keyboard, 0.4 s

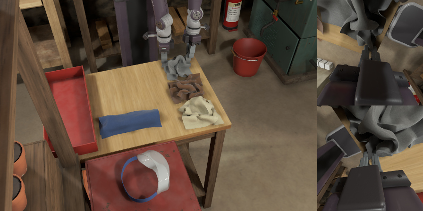R -1 1060 1286, -1 100 0, 0 0 -100, 13. L 130 1058 1319, -8 98 -17, -41 12 91, 12. Base. Camera 1874, -2 74 68, 100 3 0

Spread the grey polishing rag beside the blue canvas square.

R> s4 x5 L> f2 x5
